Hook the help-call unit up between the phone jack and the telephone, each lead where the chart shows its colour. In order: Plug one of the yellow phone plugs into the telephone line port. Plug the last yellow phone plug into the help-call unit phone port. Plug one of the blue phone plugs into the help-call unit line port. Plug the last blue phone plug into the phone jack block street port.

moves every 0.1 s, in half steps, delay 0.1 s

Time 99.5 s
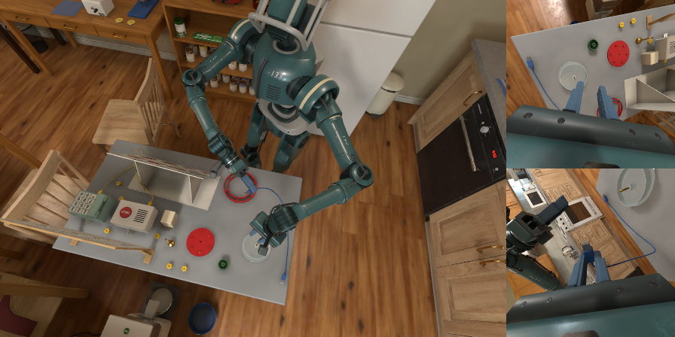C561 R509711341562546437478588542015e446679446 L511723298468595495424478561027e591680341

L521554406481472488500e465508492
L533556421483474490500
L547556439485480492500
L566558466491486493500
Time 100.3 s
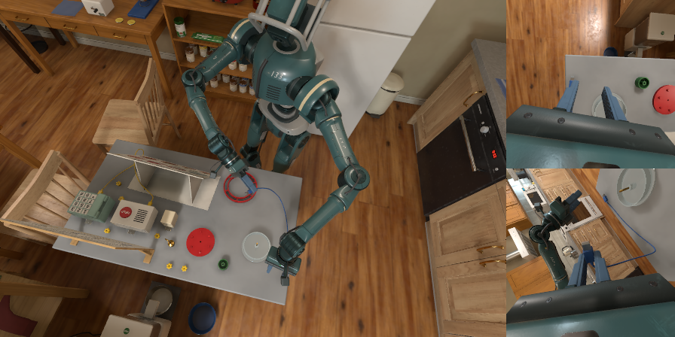C561 R509711341563545437478588542015e446679446 L532748273486594470408498539044e593683342

L547572493498496500500
L521576490
L505574489
L497562488
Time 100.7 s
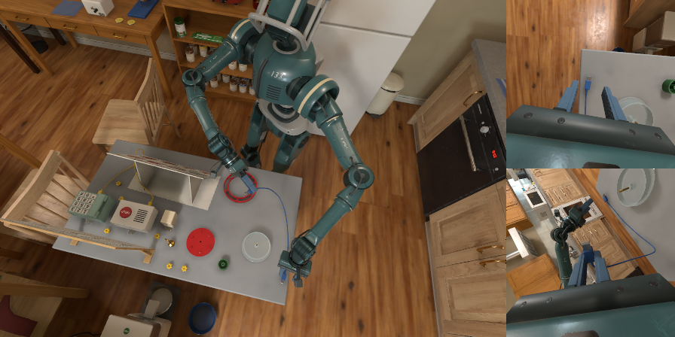C561 R509711341562545437478588542015e446679446 L543763272487594469407499536044e596686344

L497546490
R500500500 L499528494
L498512498
hold
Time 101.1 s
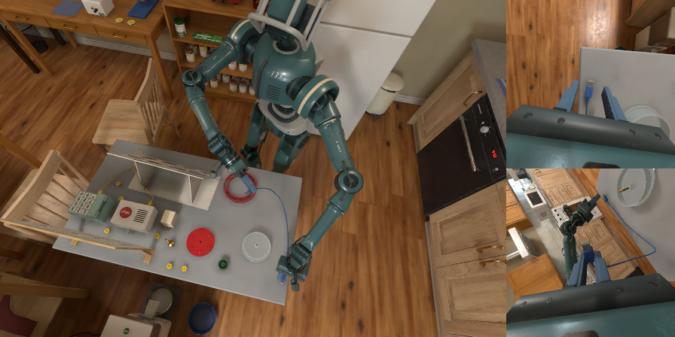C561 R509711341562546437478588542015e446679446 L543774270487594469407499536044e590692343

hold
L498510498500500498485
L497520494
L493530491502498498500
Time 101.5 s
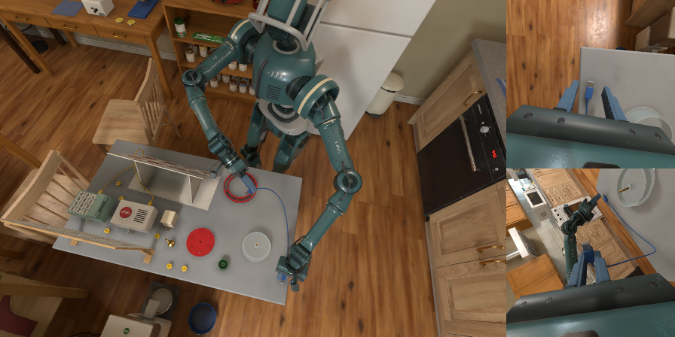C561 R509711341562545437478588542015e446679446 L543775270488594469407500536044e589693343

L493534491
L493532491502498498500
L497528492
L497520494
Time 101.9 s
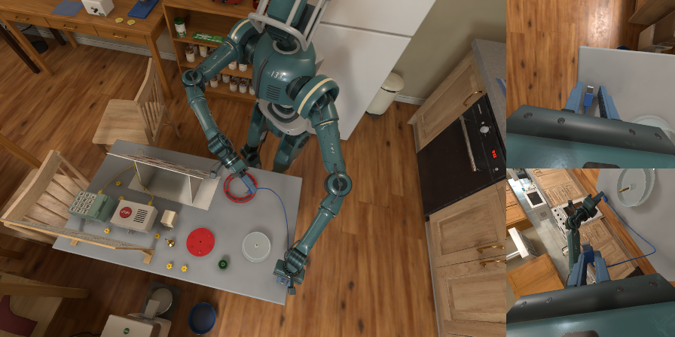C561 R509711341562545437478588542015e446679446 L542782268489595470406500535029e582698343

L498512498500500500471
L500506498
hold
L500502500
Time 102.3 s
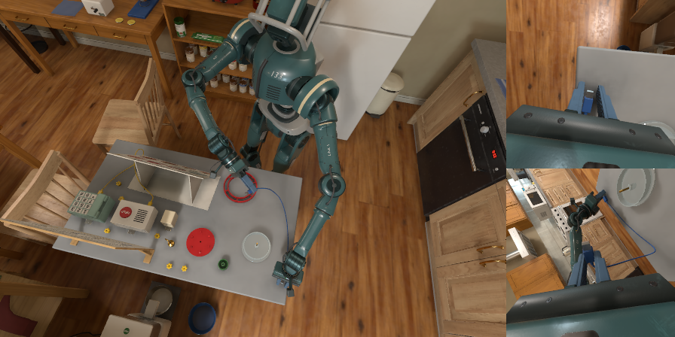C561 R509711341563545437478588542015e446679446 L541785267489595471406500535018e578700343

hold
hold
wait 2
L500490500
L500476502498500502500
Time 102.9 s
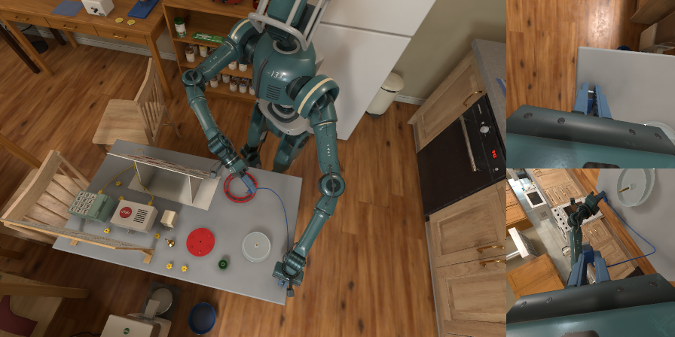C561 R509711341563545437478588542015e446679446 L541785267489595471406500535010e578700343

L501452510498502504500
L506436521497504508500
L508420531495508511500
L507412543492512515500
